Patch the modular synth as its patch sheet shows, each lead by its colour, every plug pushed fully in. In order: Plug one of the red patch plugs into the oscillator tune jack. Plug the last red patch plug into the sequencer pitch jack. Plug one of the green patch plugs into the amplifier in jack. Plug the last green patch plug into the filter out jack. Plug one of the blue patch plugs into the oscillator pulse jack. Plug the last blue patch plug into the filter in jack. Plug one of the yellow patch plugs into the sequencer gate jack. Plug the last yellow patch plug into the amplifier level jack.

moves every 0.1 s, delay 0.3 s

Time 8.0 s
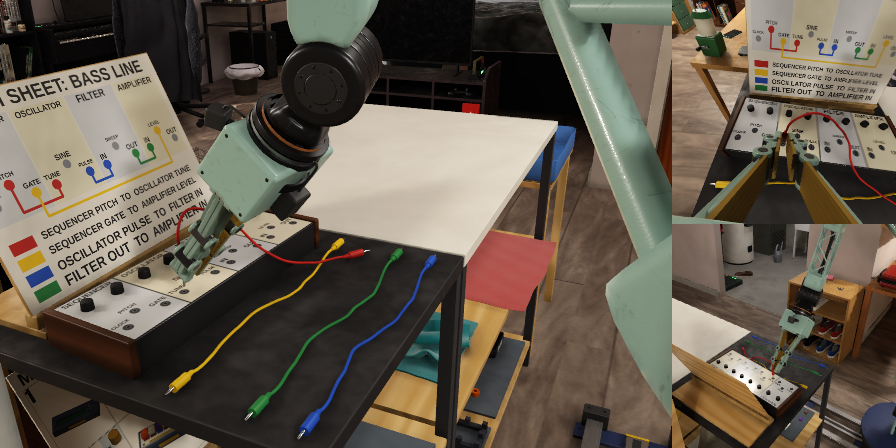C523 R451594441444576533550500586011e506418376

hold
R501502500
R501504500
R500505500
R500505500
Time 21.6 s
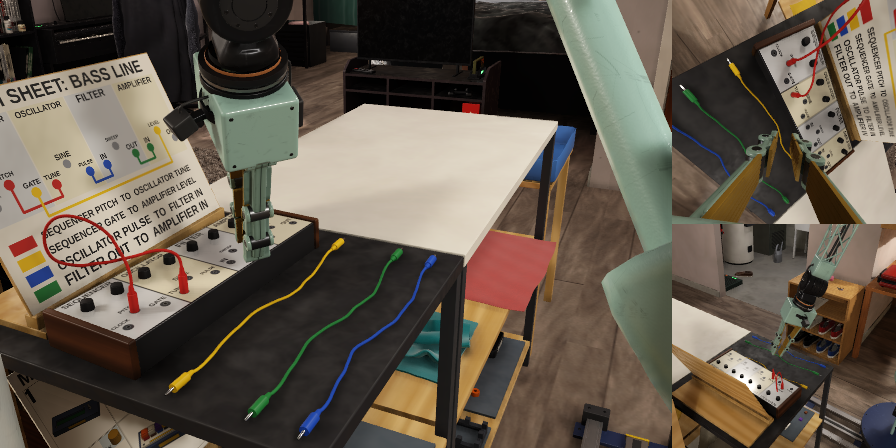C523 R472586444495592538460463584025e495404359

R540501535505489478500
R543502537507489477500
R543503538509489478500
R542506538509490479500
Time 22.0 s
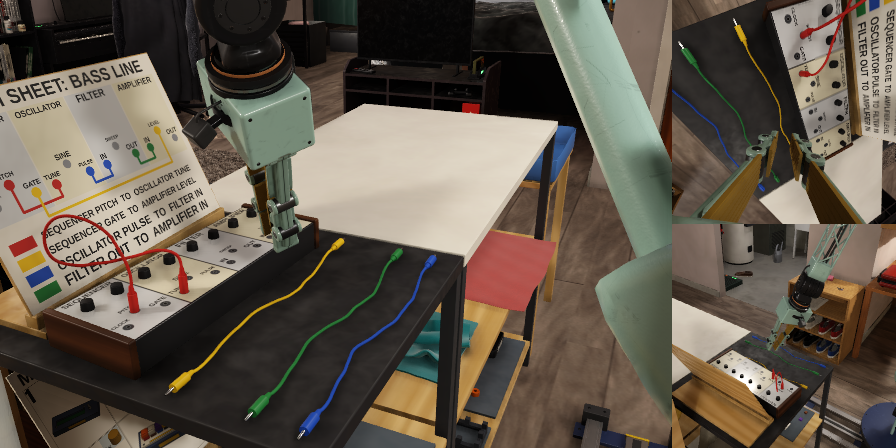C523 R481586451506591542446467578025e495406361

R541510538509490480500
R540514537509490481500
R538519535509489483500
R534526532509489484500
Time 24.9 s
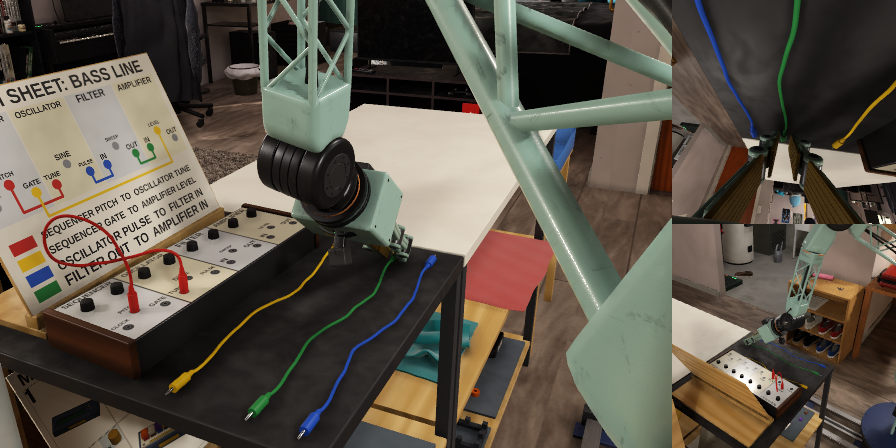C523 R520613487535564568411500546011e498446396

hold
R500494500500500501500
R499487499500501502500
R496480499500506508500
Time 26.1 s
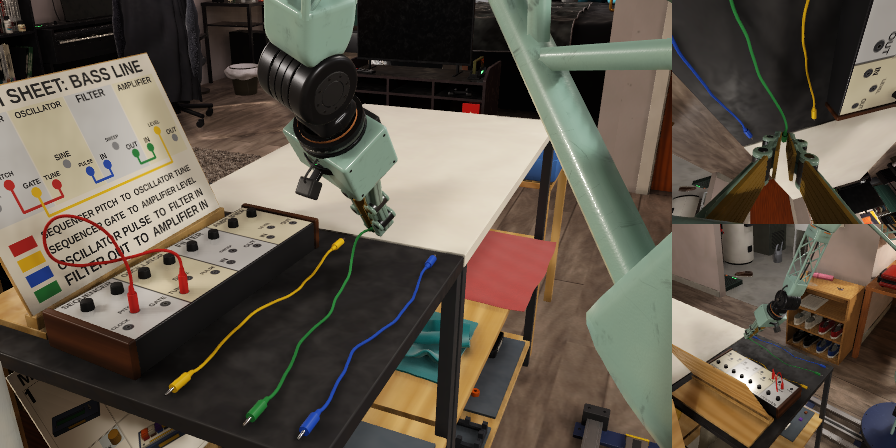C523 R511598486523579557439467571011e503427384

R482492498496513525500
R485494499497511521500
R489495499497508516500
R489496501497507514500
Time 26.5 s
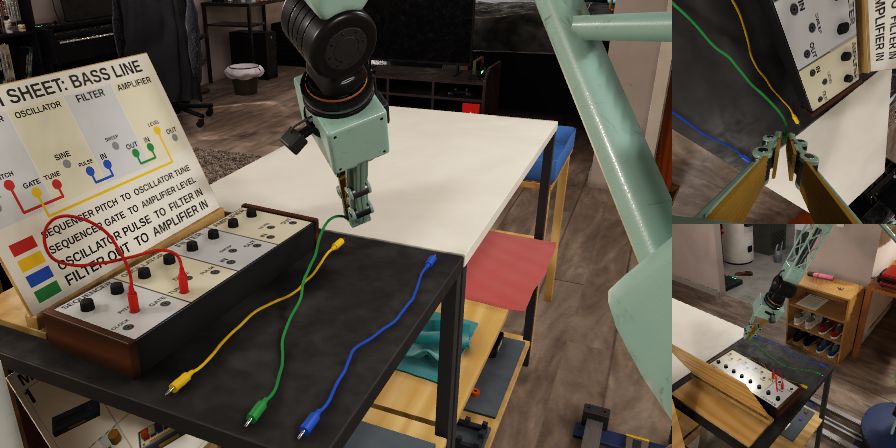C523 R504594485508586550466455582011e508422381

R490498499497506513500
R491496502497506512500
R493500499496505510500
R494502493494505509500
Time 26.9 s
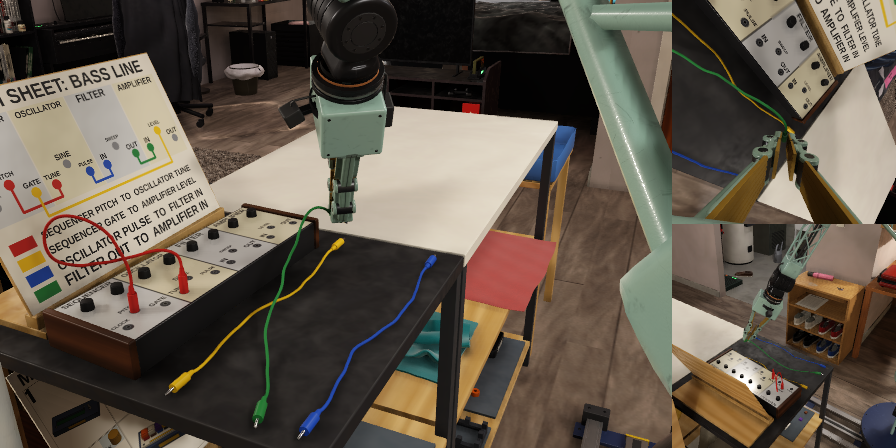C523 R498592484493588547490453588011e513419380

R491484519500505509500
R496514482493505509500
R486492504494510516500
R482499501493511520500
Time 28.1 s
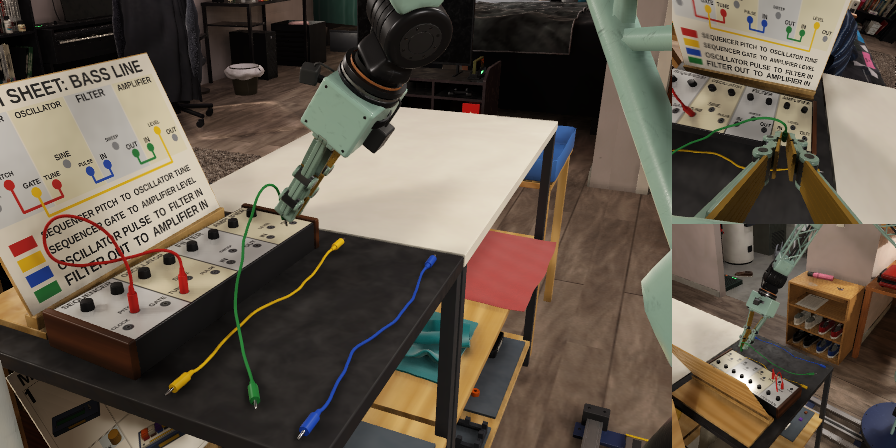C523 R479592484449580533549495587011e525428388

R497503500
hold
hold
hold
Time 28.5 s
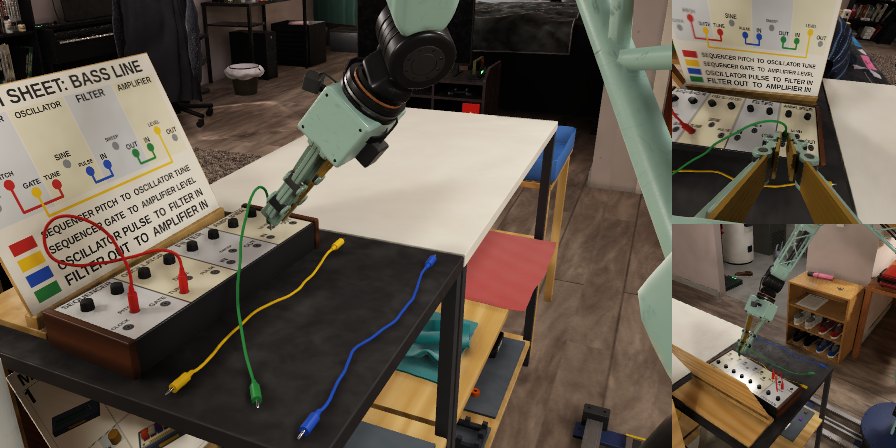C523 R476594484444576533550500586011e525432391

hold
hold
hold
hold
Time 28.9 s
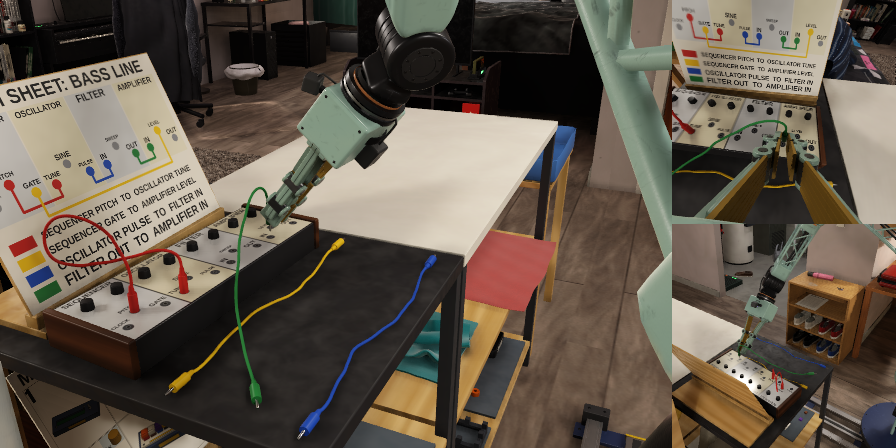C523 R476594484444577533550500586011e525432391

R500501500
R500503500
R500505500
R500506500
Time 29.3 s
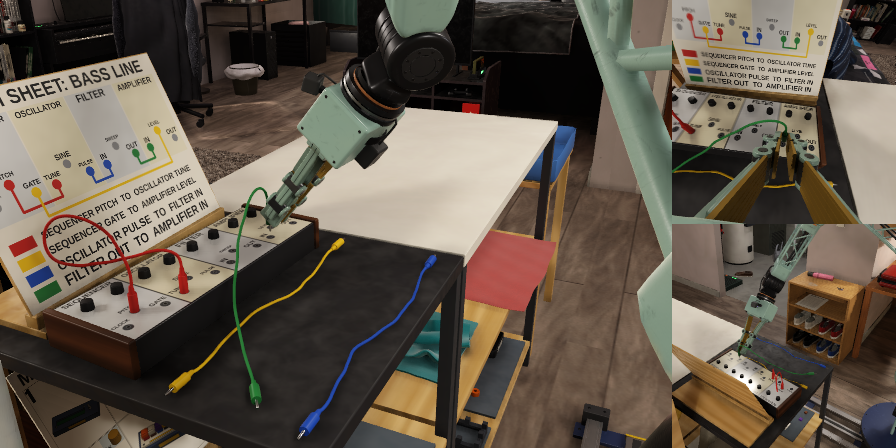C523 R476594484444577532550500586011e525432391

R500506500
R500505500
R500506500
R500508500
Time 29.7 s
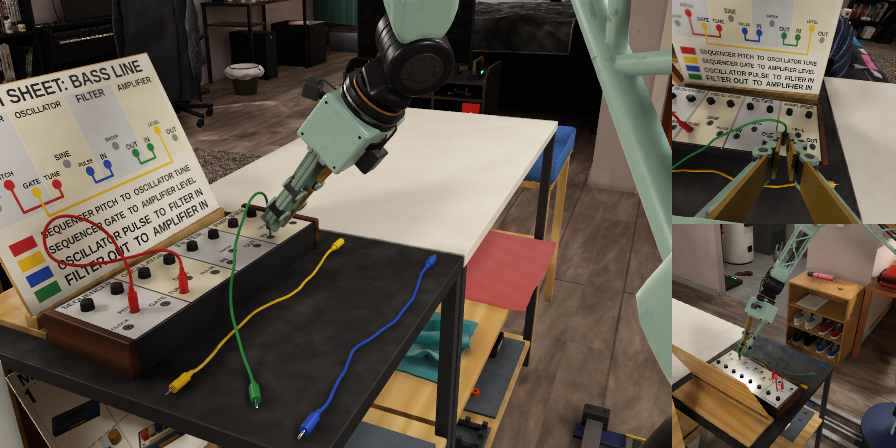C523 R476597484444576532550500587011e525433392

R499508501
R500506500
R500508500
R500509500499500499500
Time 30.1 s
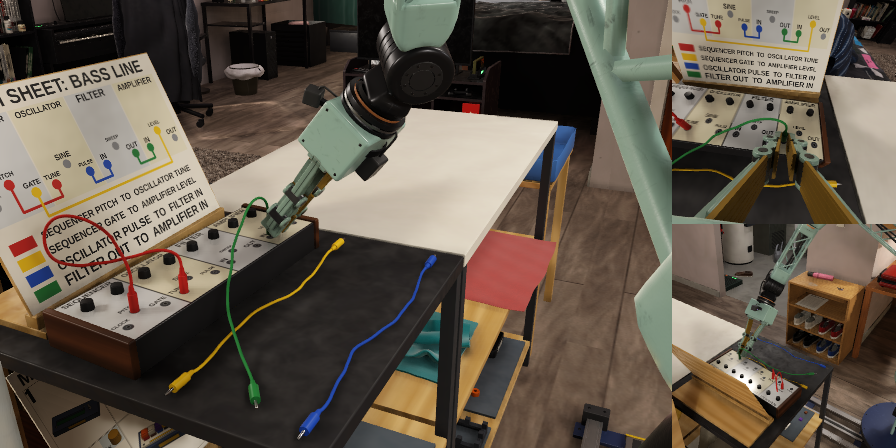C523 R476599484444576533550500587011e525435393

R500510500
R500508500
hold
hold
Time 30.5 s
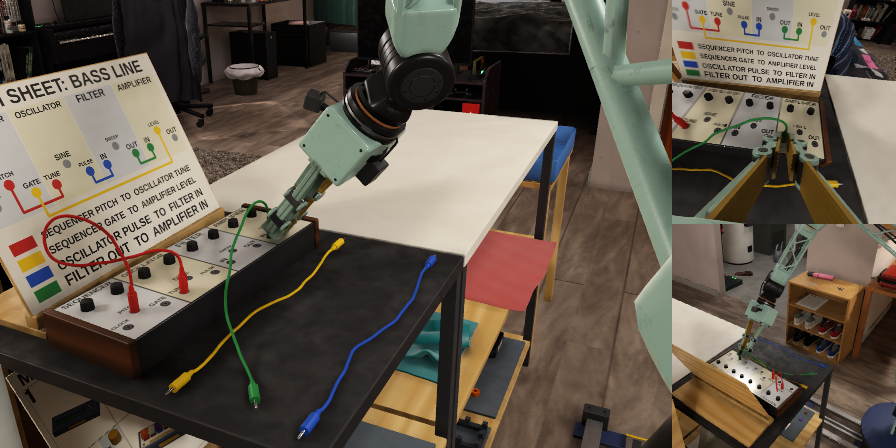C523 R476600484444576532550500587011e526436394

R499504500
R499502500499500499515
R499501500500500499514
hold
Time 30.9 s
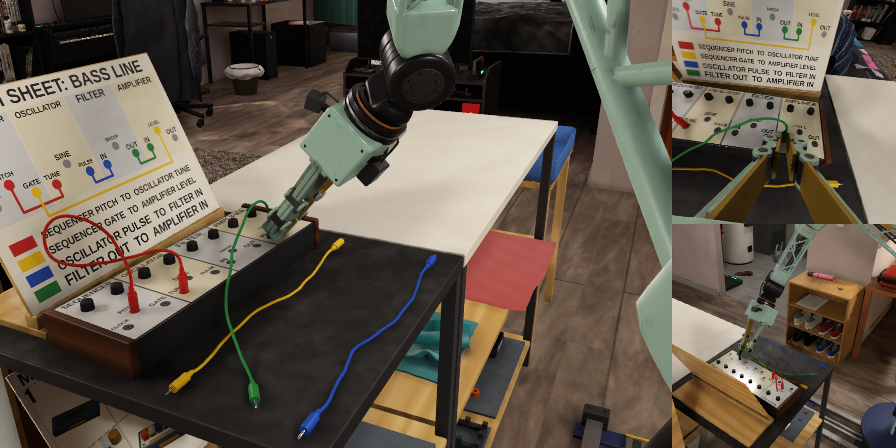C523 R476600484444576532550500587011e526436394

hold
R501500500
R504494497500501500500
R509488494500502499500
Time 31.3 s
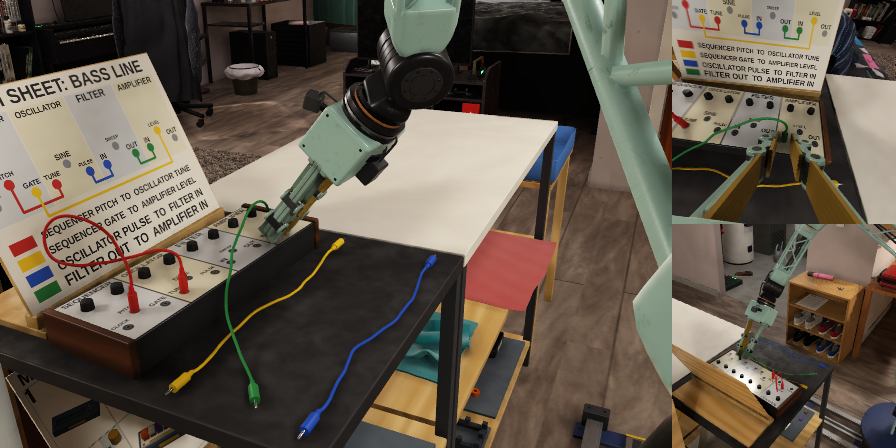C523 R476600484444576532550500587025e525436394

R511483492502507494500
R511483491503512488500
R509484486501516483500
R509487482499517479500
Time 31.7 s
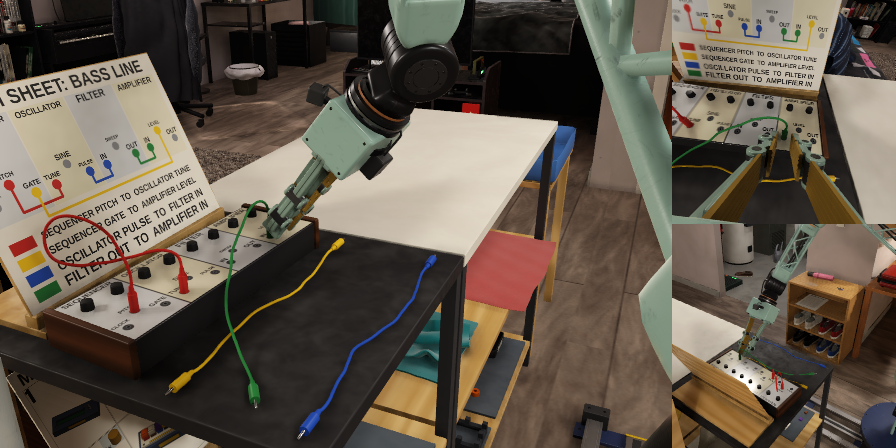C523 R479597483446577534552499585025e526433392

R506489478498517477500
R504491472496518475500
R501492466495518474500
R498493462496518474500
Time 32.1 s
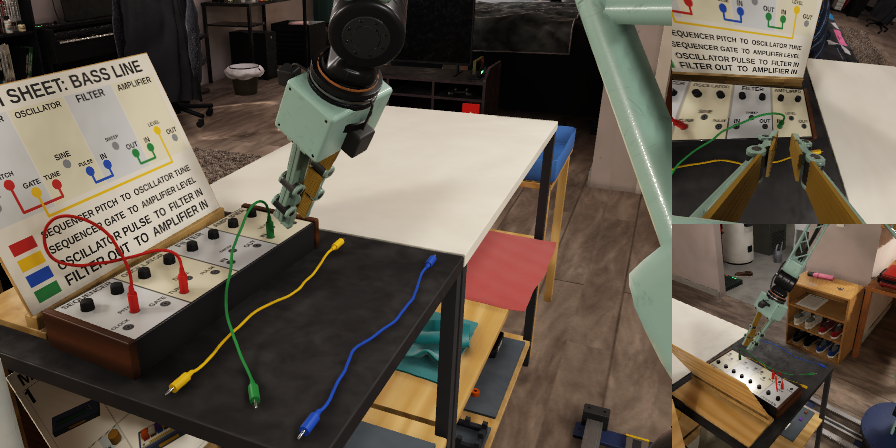C523 R483589476479587545569481570025e511416376

R497496462494517477500
R496497464491515481500
R495499463487514484500
R493500460484514486500
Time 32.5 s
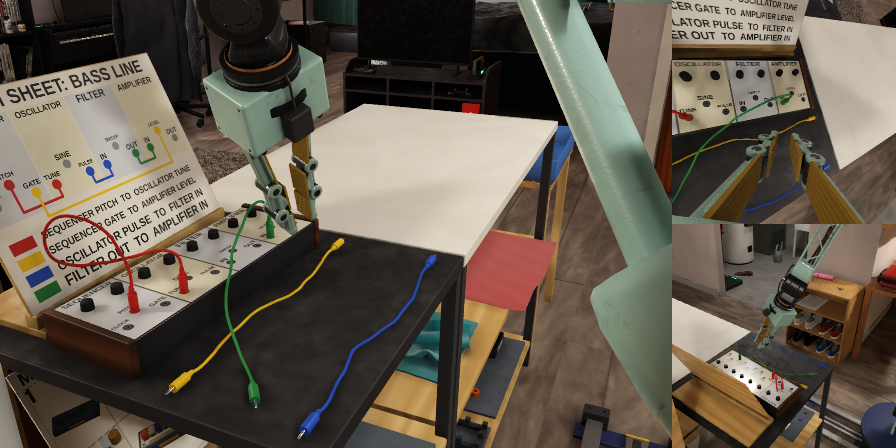C523 R483586462514590542575463555025e495412368

R491503456481516489500
R491505454478517492500
R490507454475518495500
R490510456473518499500
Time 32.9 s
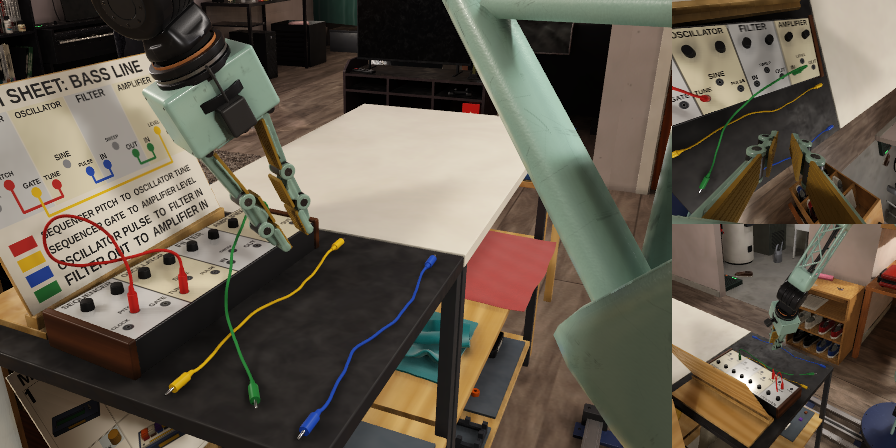C523 R481586443541590516578457546025e478416366

R490512459472517502500
R492514463471516505500
R492517467472516507500
R493521472473516509500
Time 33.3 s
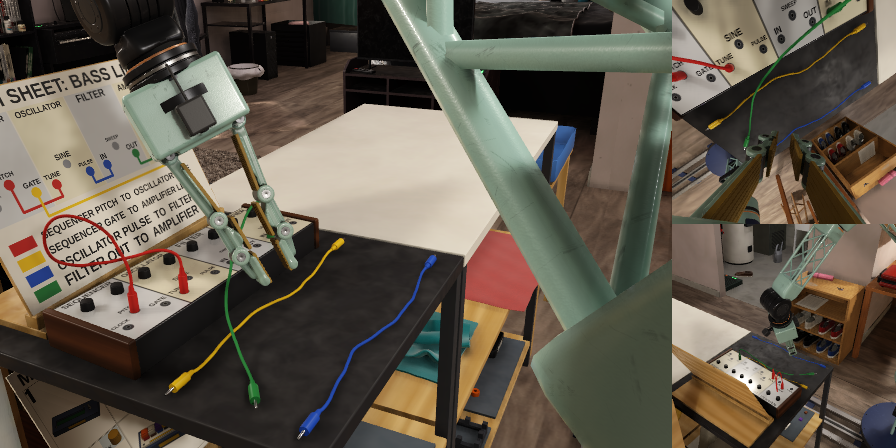C523 R477589424542587474587469540025e475428375

R493524476474516510500
R496526483479512508500
R498527488485508505500
R498522493491505503500
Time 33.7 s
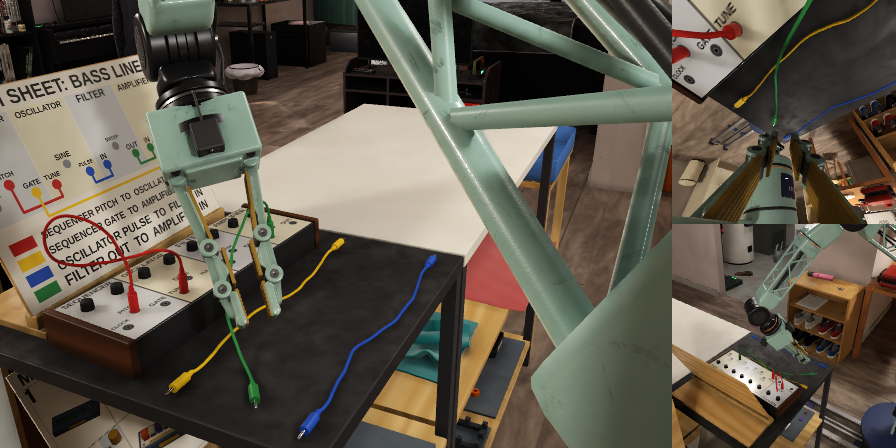C523 R474596413527576441595489529025e479441387

R500515497
R501506499
R500502500500500500500
hold
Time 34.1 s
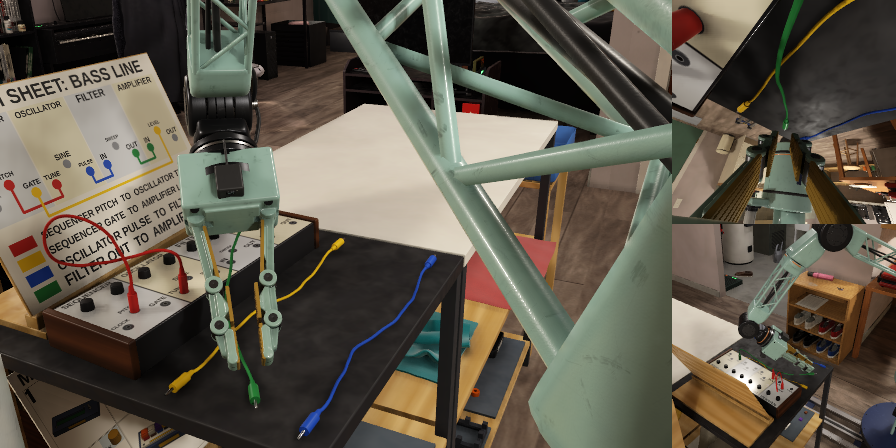C523 R473606408516564425598500521025e483461400

hold
R500506498
R500512497501499500500
R500514498
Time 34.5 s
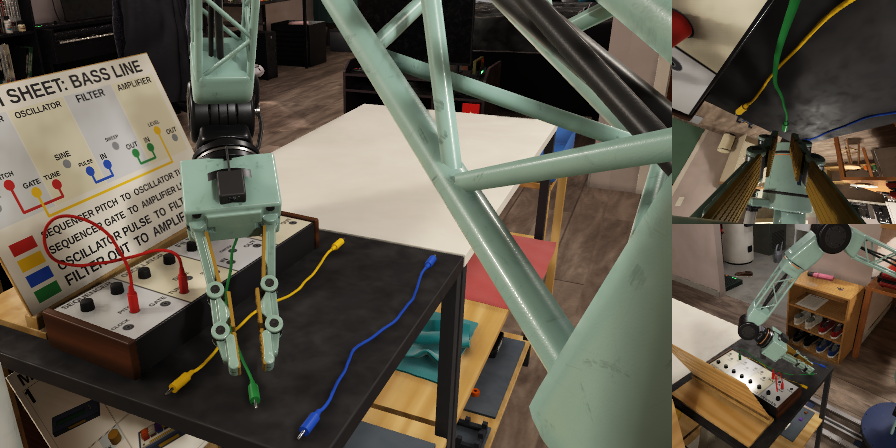C523 R473607408516564425598500521025e483462401

R500511499
R501508500
R501505500500500501475
hold
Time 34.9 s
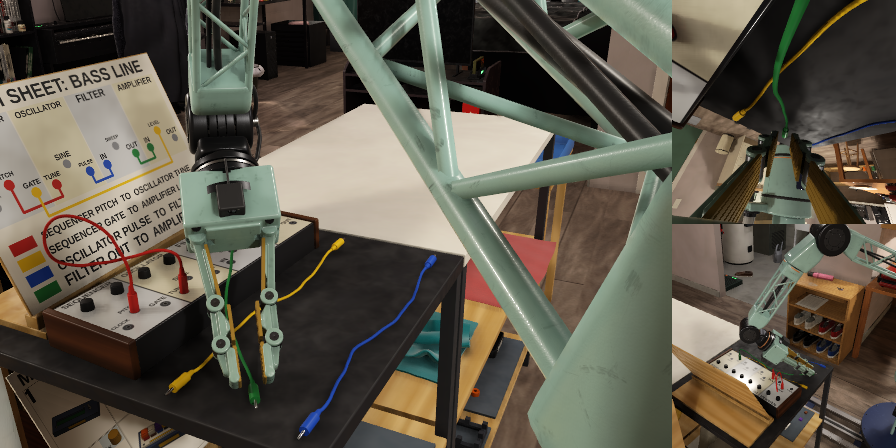C523 R473611407517564425598500522025e482464401

hold
R499502500
hold
hold
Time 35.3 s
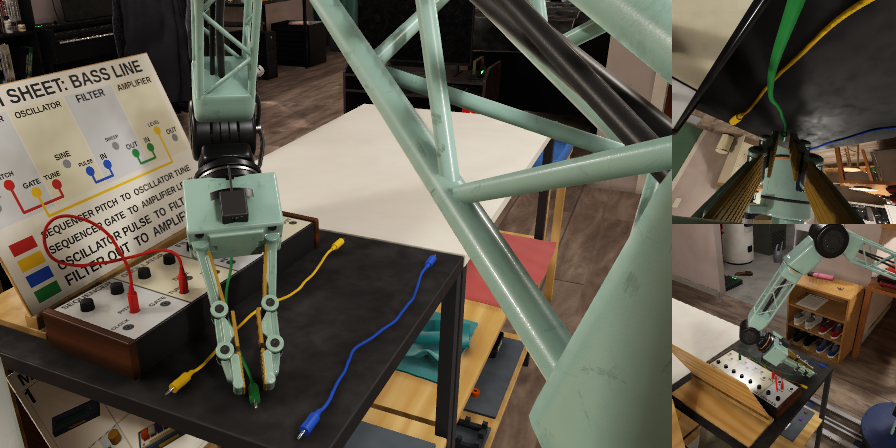C523 R473613407516564425598500522015e482465402

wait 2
R499496505502501500500
R500491512503501502500
R501486518504502507500
R501485523506503514500
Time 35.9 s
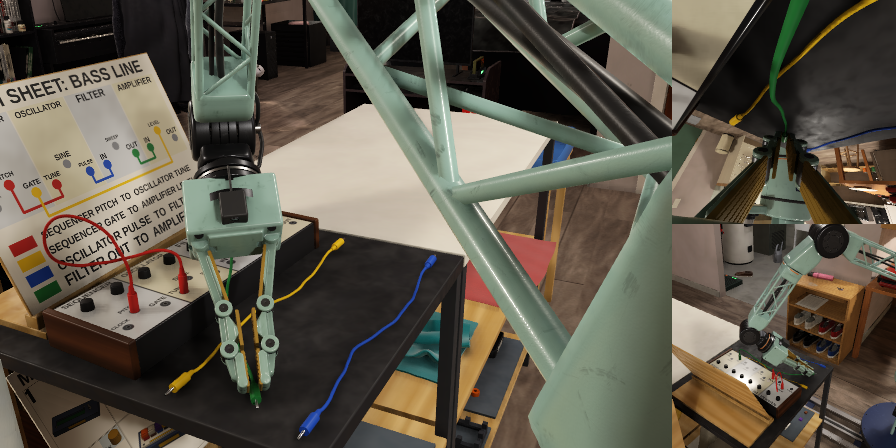C523 R473613407517564425598500522011e482466402

R501486525507504521500
R502486525508504525500
R502488526510504527500
R502488526512504526500
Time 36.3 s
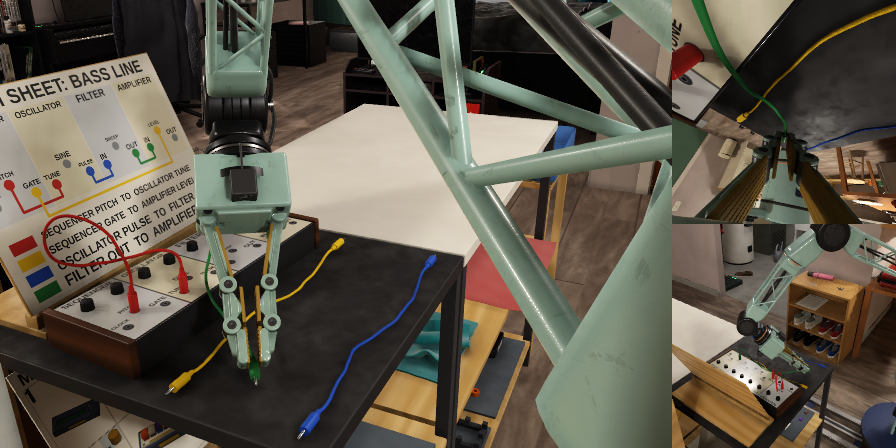C523 R473607416505571429597512520011e492457401

R503489527514504525500
R502489527516503524500
R502490528519503523500
R502490529521502521500
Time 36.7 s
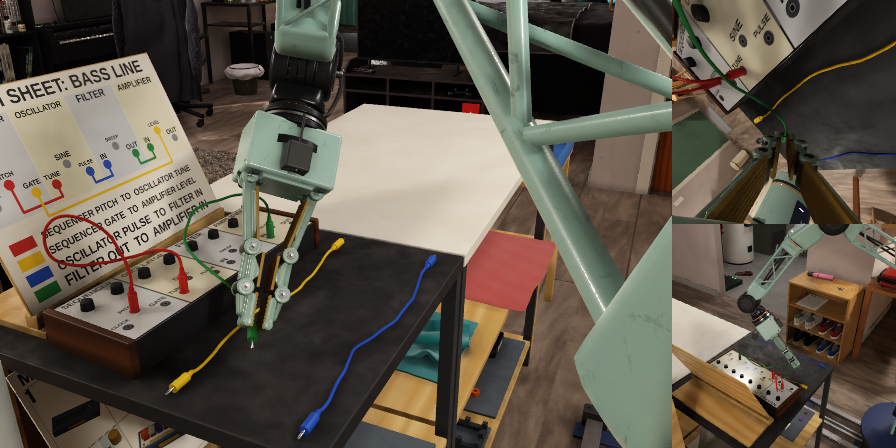C523 R473603425479576439589541520011e505450400

R503491529523502519500
R503491530524501516500
R503492531525501513500
R502492532527500510500
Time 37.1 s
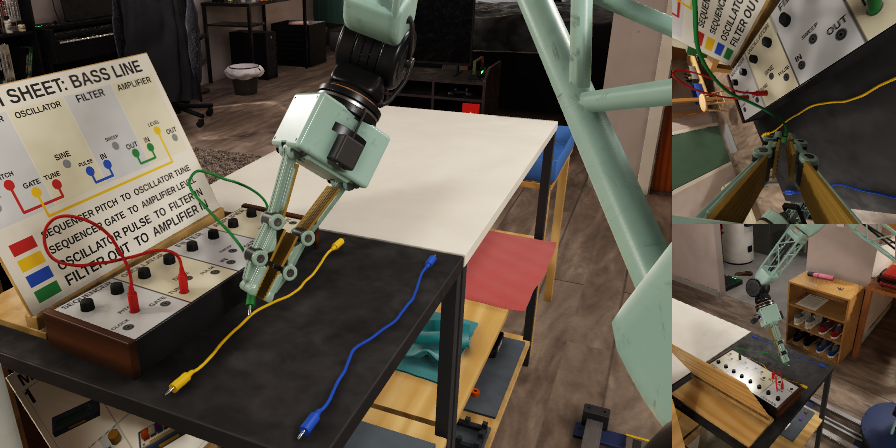C523 R474598437452577459572562532011e520442397

R502493531528499506500
R502494531529499502500
R500494531528498499500
R500496530527497495500
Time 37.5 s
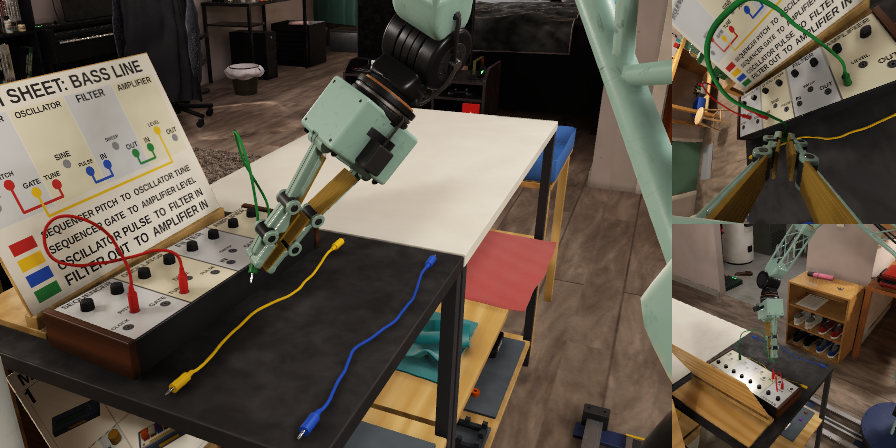C523 R475595451436576486558559555011e529435393

R498498529526496492500
R496499528524496490500
R495501524519496490500
R494503519514497492500
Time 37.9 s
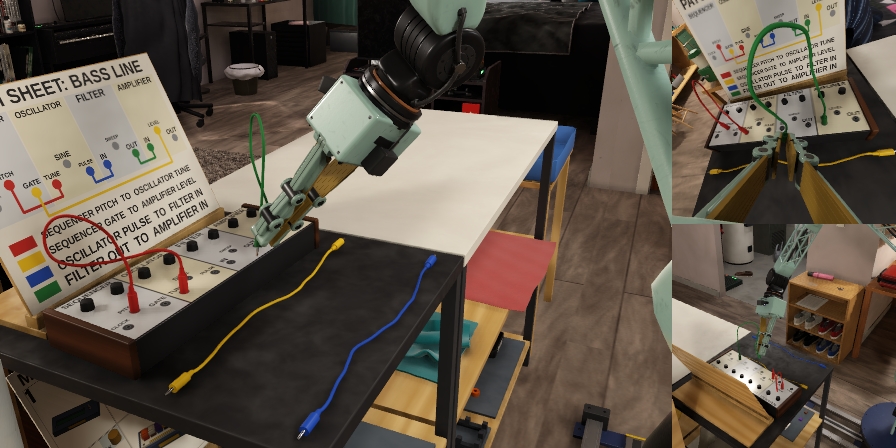C523 R475593466437576516554528579011e528429388

R493504512508498496500
R494504506
R497502503
hold
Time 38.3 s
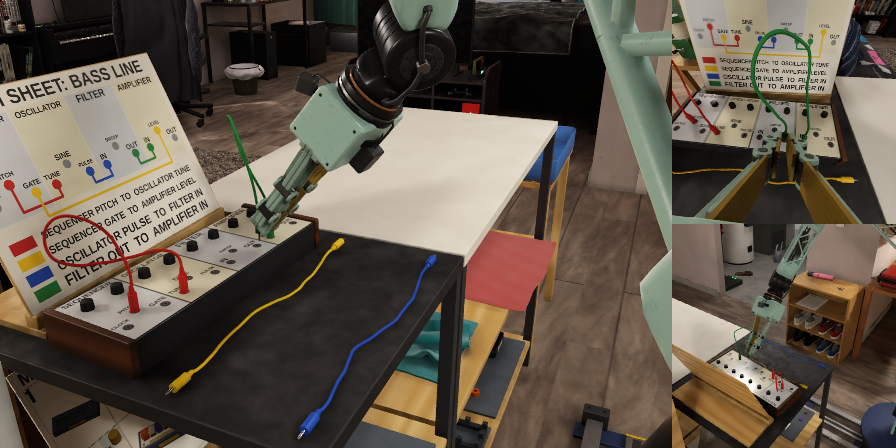C523 R473593475444577531550502587011e523428388

hold
hold
hold
hold
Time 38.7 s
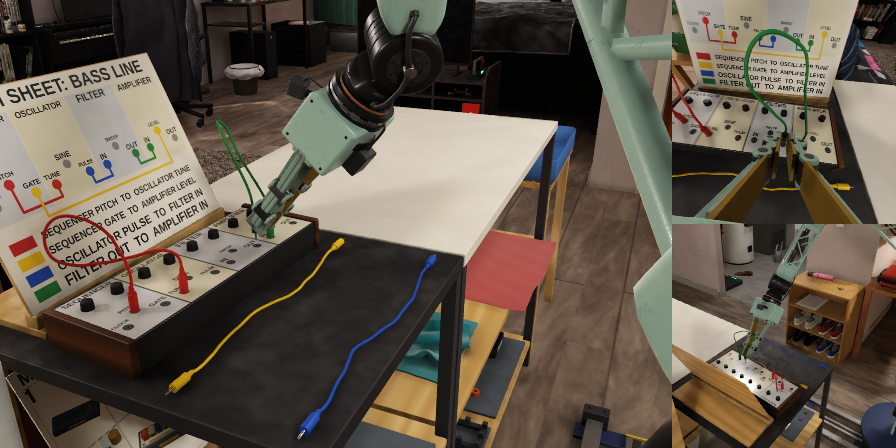C523 R471594476444577532550500587011e522428388

R500501500
R500504500
R500506500
R500506501
R500505500
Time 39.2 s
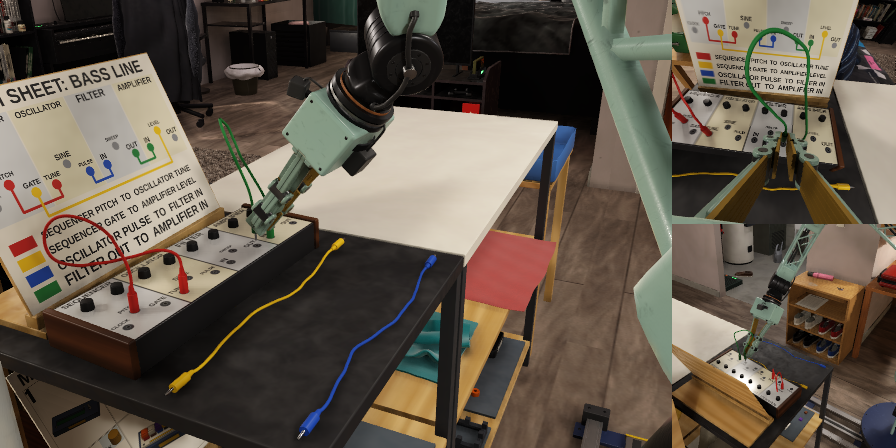C523 R471594476444577532550500587011e522428388

R500505500501500499500
R500505500
R500506500
R500507500
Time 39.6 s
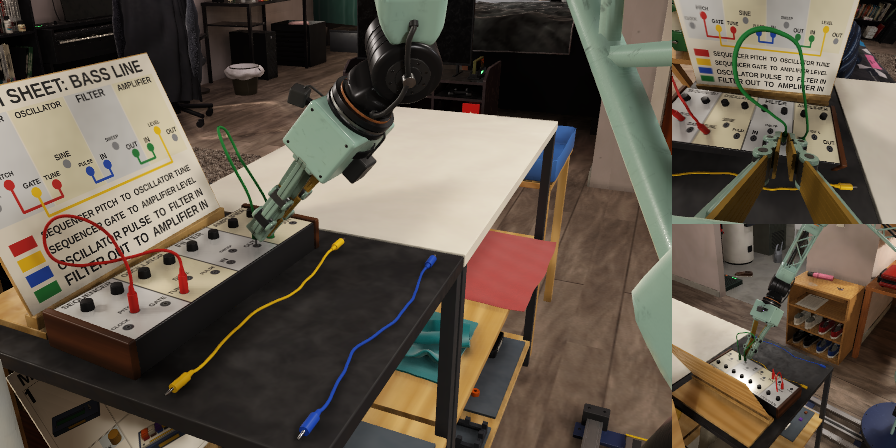C523 R471597477444576532550500587011e522430390

R500508500
R500508500
R499510500
R499510500
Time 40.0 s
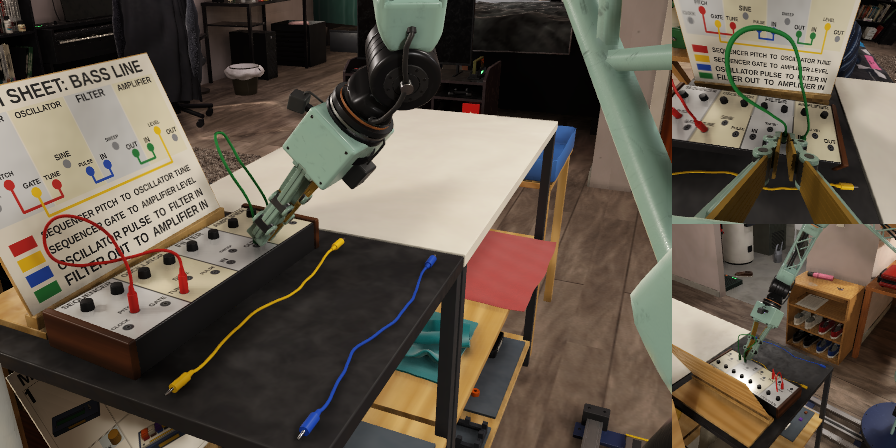C523 R471598476444576533550499587011e522431390

hold
hold
hold
R500504500
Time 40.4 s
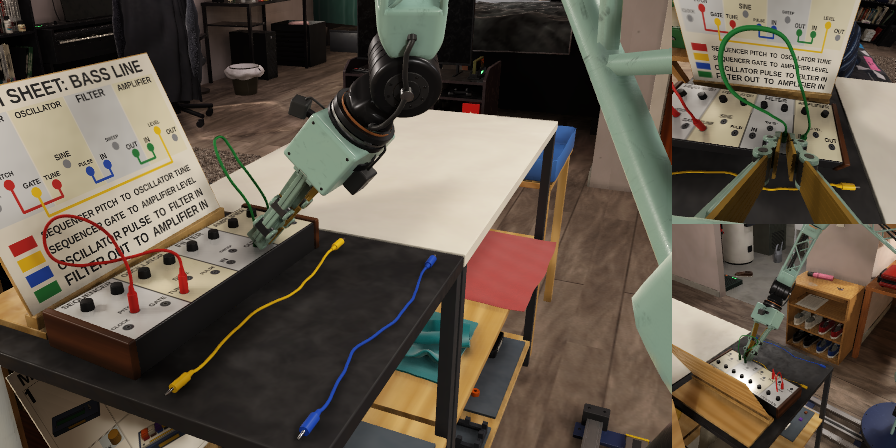C523 R471600476444575534550499587011e522433391

R500502500499500499514
R499501500
hold
hold
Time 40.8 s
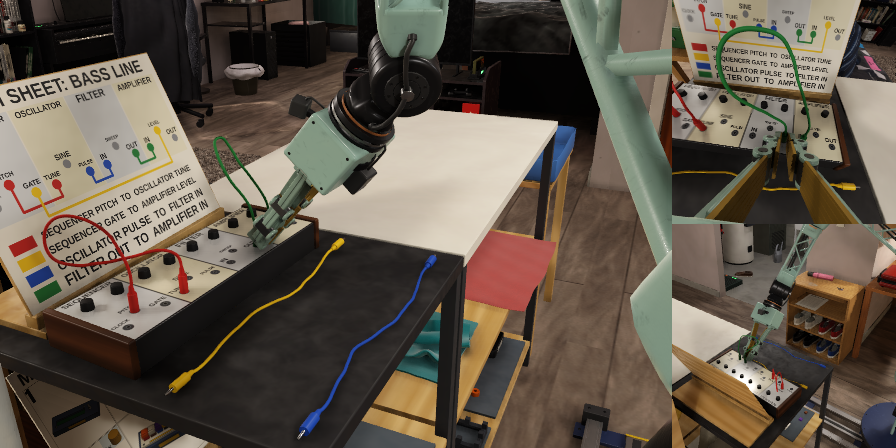C523 R471600476444576533550500587012e522433391

R501499500
R505493497500501500500
R510486493499502501500
R513482490493506504500
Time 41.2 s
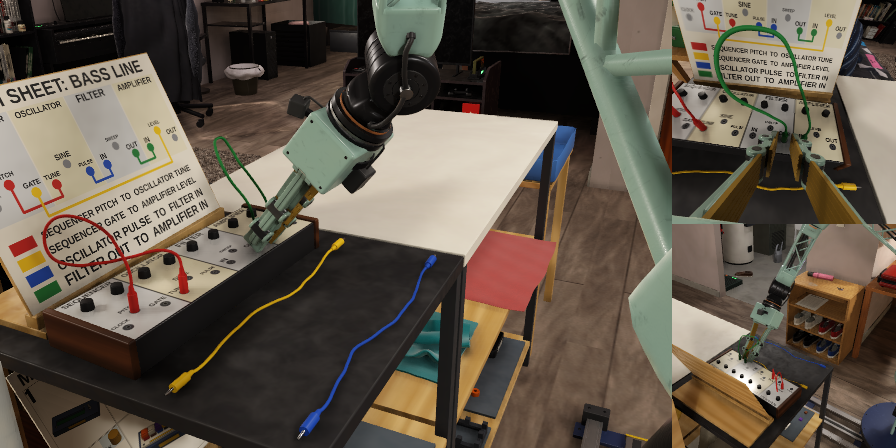C523 R471600476444577532550500587025e522433391

R513483488487510508500
R512485485482512511500
R511487482479512511500
R510489479477512510500
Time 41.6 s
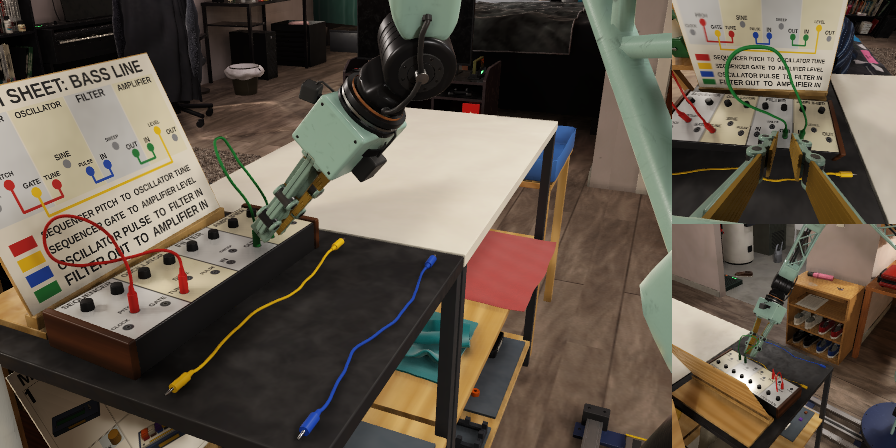C523 R476594473443576531556507583025e525428388

R509491476475511509500
R509493471474511507500
R509494467473510504500
R507495462472510502500
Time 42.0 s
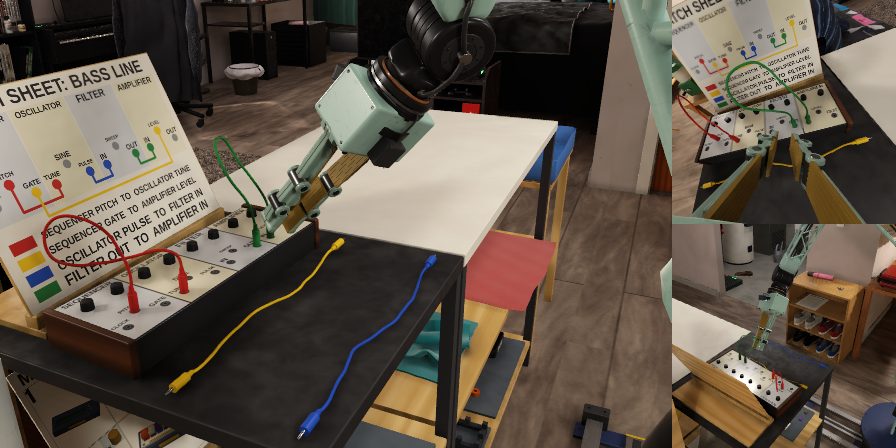C523 R480589465437575520567539563025e531425386

R508497460471509500500
R508498456471509498500
R508499454470508496500
R507501452470507494500
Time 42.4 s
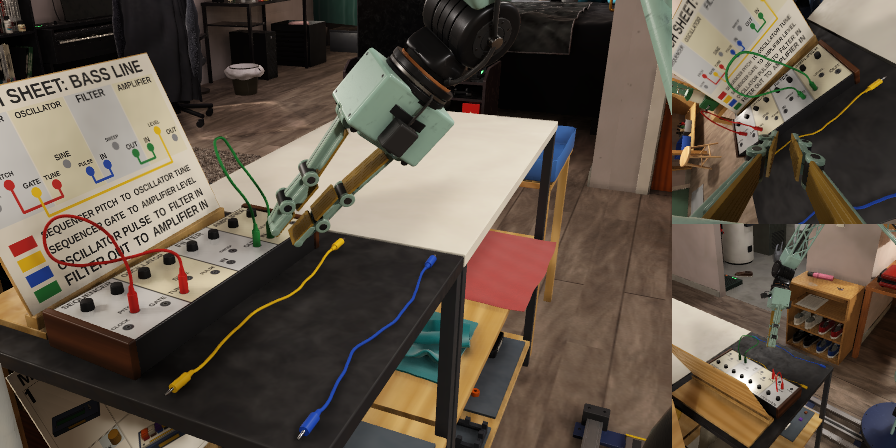C523 R484586448435576499574563526025e536423384

R507504452471506492500
R507506451472506490500
R507508451472505488500
R506512452472504486500
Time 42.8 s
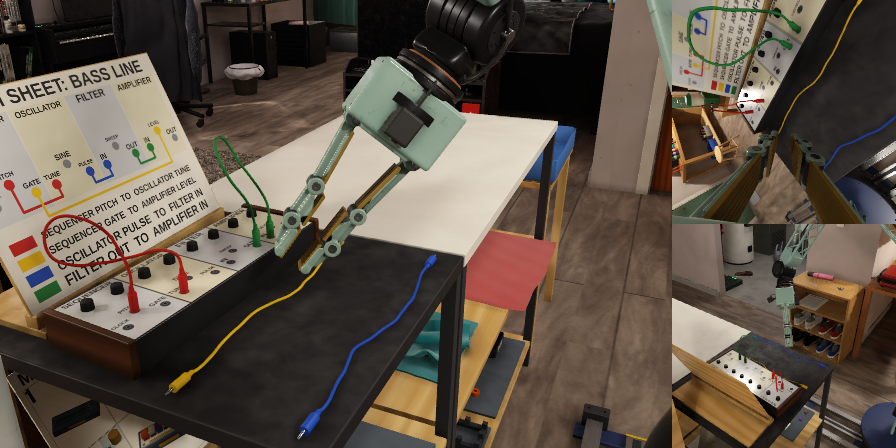C523 R487586430439577479579561493025e536422383

R505516455473503484500
R505521459474502483500
R505526463476500482500
R503530472480499485500
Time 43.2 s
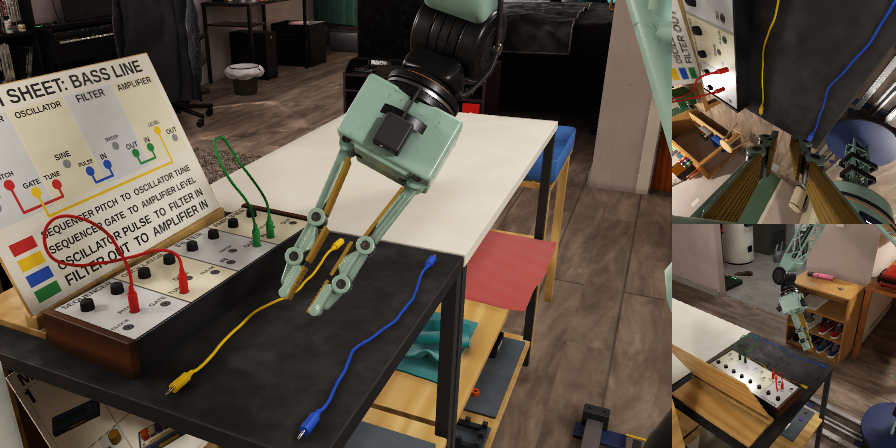C523 R491591407451573453586533462025e531427387

R502531482486499490500
R502525490492499495500
R500516496496499498500
R500507499499499499500
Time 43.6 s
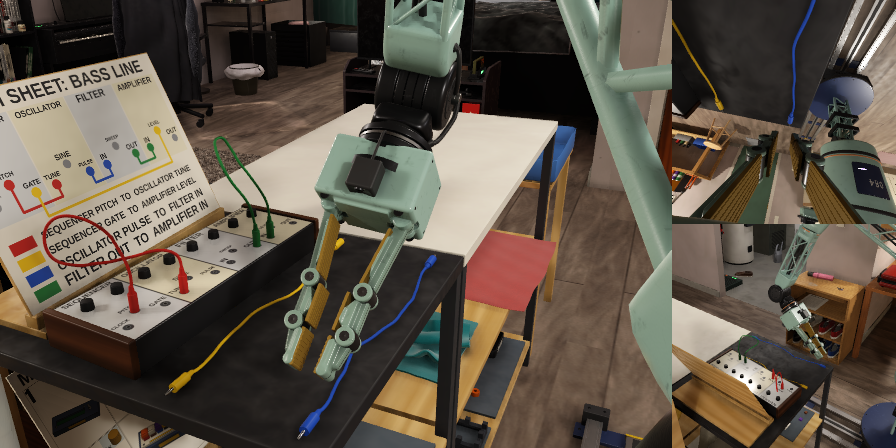C523 R492601395464567435589505456025e525438395

hold
hold
R500500500
hold
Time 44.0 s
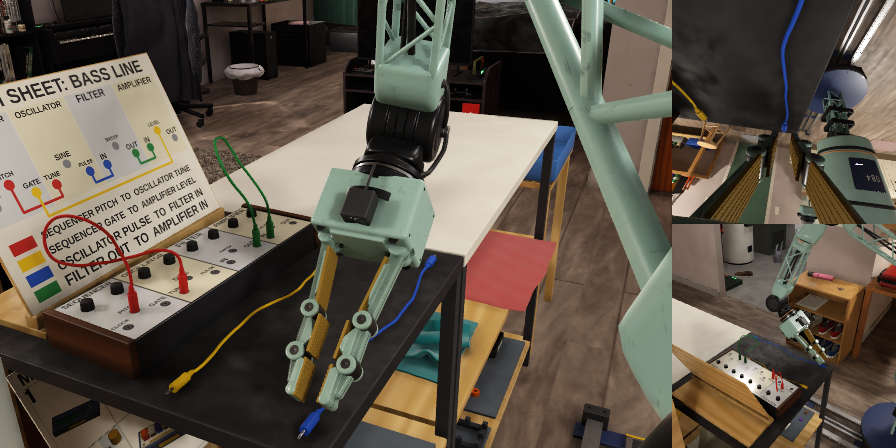C523 R492607394467564431590500456025e523447401

R499504500500499500500
R499509500500498500500
R499512501
R500511500
R500509500
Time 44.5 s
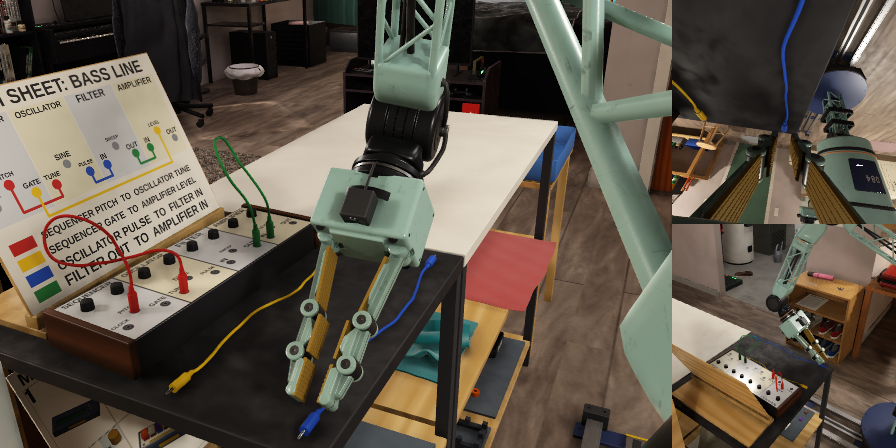C523 R492608394467564431590500457025e523447401

R500506500501500500475
R500503500
hold
hold
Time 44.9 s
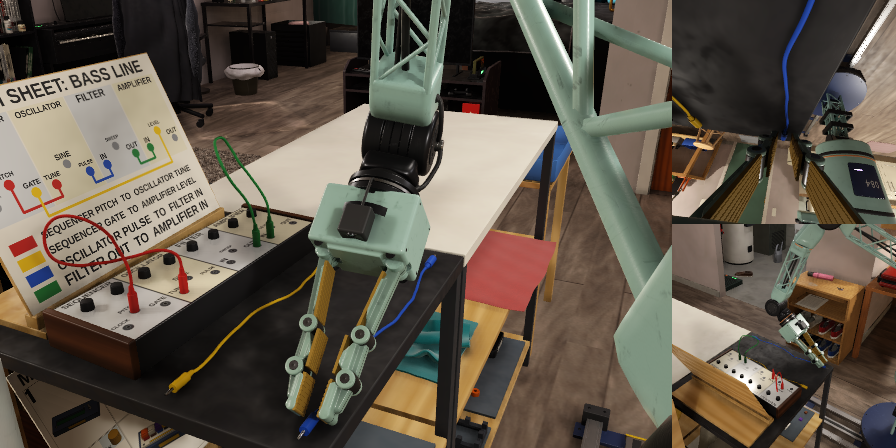C523 R492613394468564430591500458025e522452403

hold
hold
hold
hold
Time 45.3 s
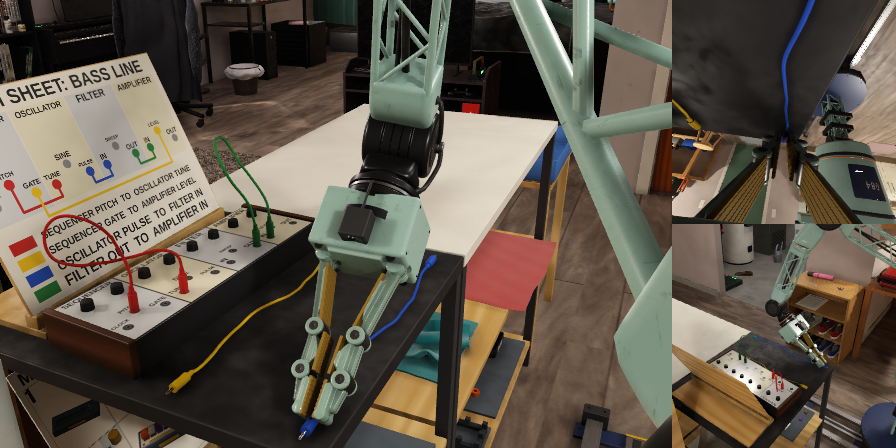C523 R492613394468564430591500458011e522451403

R499494501501500500500
R498487502503500502500
R497483505507500508500
R496483508511501514500
R495482512515501518500
R493482515518501520500
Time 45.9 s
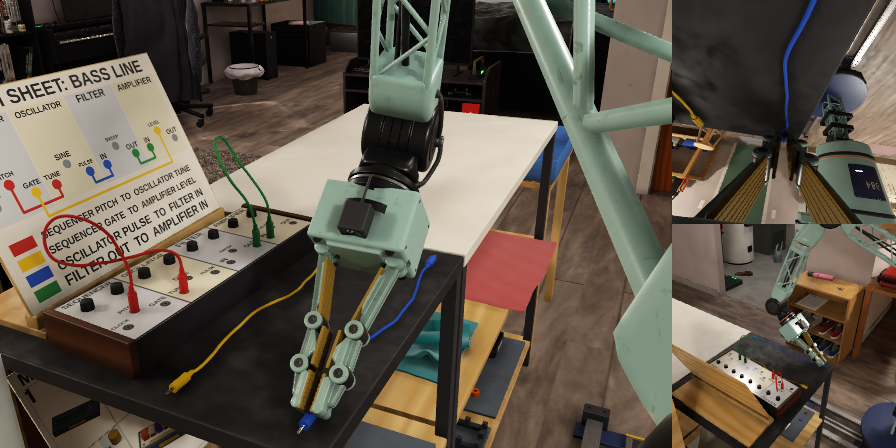C523 R491610394467566433591504459011e523446400

R492483518521500520500
R492485520522500519500
R491487521523499516500
R490489523525498513500
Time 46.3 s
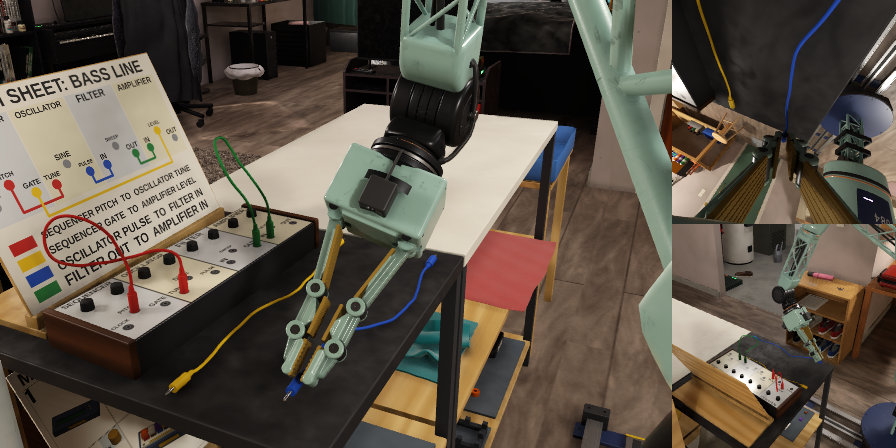C523 R489603399452569446587532463011e530438395

R489490523527496511500
R490490524527495509500
R489491525527495506500
R488493525528494504500
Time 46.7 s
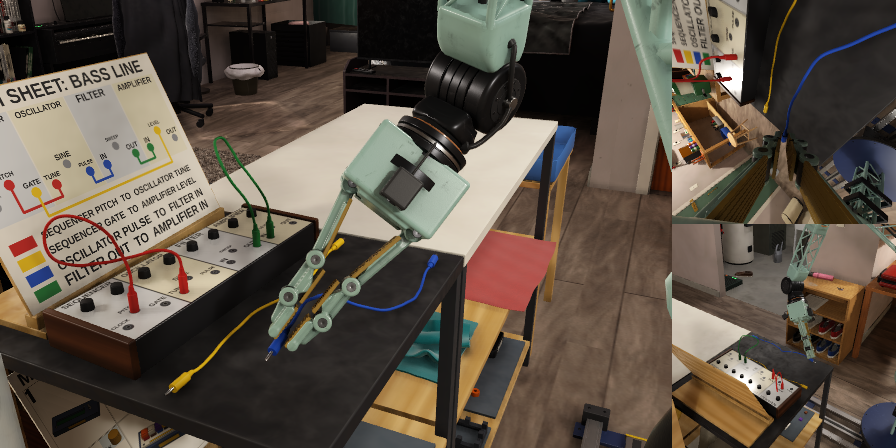C523 R485597408436570467577561482011e536430389

R488493525528493501500
R488494526527492499500
R488495526527491497500
R487496527527491495500
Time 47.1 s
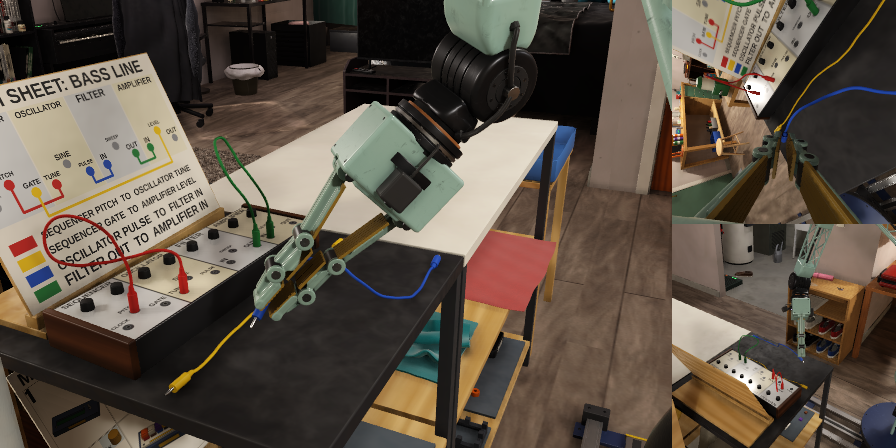C523 R479593420431572492570569521011e535422383

R486496527526490494500
R486497527525489492500
R485498528525489491500
R485499528524489490500
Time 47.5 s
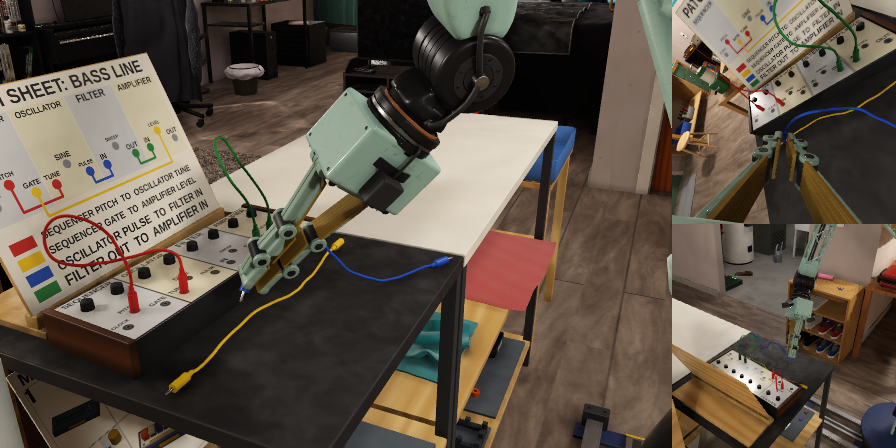C523 R473591431434575510566551555011e528418379

R484501528523488488500
R483502528520489489500
R483505527514493493500
R484507524507497497500
